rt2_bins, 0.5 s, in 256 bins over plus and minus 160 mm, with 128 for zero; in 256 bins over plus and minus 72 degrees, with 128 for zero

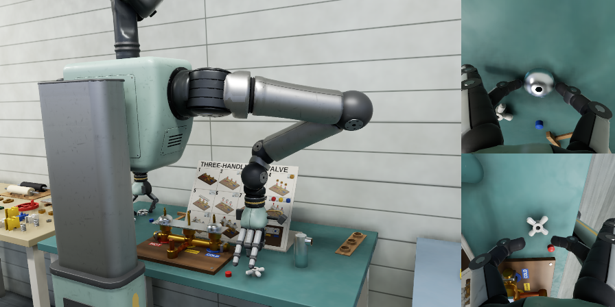R 228 -273 66, -5 -1 -100, -100 -7 5, 39, tips 0 -29 129, 23 102 130, 0 27 130, -23 103 129. L 547 423 11, -1 2 -100, 79 -61 -2, 54, tips 0 38 137, 23 -99 133, 0 -34 139, -23 -102 130. Base. Camera -732 -697 545, 88 45 -17, 45 -89 -4

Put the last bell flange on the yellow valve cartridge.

0 128 128 128 128 128 128 177 128 128 128 128 128 128 128 128 128 128 128 128 128 128 126 128 128 128 196 128 117 122 128 136 134 128 144 120 128 136 134 128 128 128
